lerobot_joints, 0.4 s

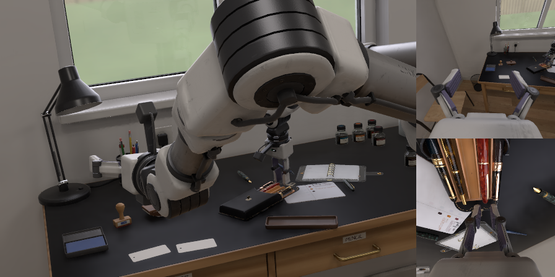R joints 88 25 38 -10 -45 88, 657 -554 31, 4 -17 -98, 96 -27 8, 20. L joints 150 59 124 105 -38 -13, 576 319 394, 82 -57 -7, -57 -81 -11, 96. Torso joints 705. Camera -8 1068 691, 47 -84 -28, -88 -47 -9
{"right_j1.pos": 88.0, "right_j2.pos": 24.8, "right_j3.pos": 37.6, "right_j4.pos": -9.9, "right_j5.pos": -44.6, "right_j6.pos": 88.0, "right_grip.pos": 20, "left_j1.pos": 149.8, "left_j2.pos": 59.4, "left_j3.pos": 124.1, "left_j4.pos": 105.0, "left_j5.pos": -38.0, "left_j6.pos": -13.2, "left_grip.pos": 100, "t1.pos": 704.9}

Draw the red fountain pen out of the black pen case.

{"right_j1.pos": 87.8, "right_j2.pos": 23.9, "right_j3.pos": 38.0, "right_j4.pos": -10.0, "right_j5.pos": -44.0, "right_j6.pos": 89.1, "right_grip.pos": 20, "left_j1.pos": 149.8, "left_j2.pos": 59.4, "left_j3.pos": 124.1, "left_j4.pos": 105.0, "left_j5.pos": -38.0, "left_j6.pos": -13.2, "left_grip.pos": 100, "t1.pos": 704.9}
